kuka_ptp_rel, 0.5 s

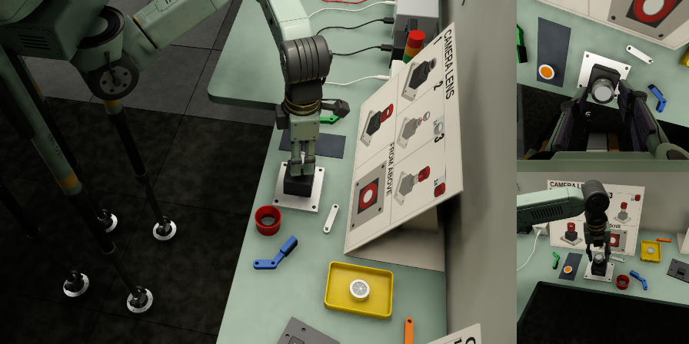R joints -44 111 80 108 67 92 -83, 664 -107 113, 0 0 -100, 28 -96 0, 50. Torso joints 579. Base. Camera 735 -716 866, -15 59 -80, 98 20 -4

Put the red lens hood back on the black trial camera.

PTP_REL {A1 2.50, A2 2.04, A3 -2.53, A4 -1.27, A5 -2.66, A6 1.97, A7 -2.94}
GRIP(70.2)
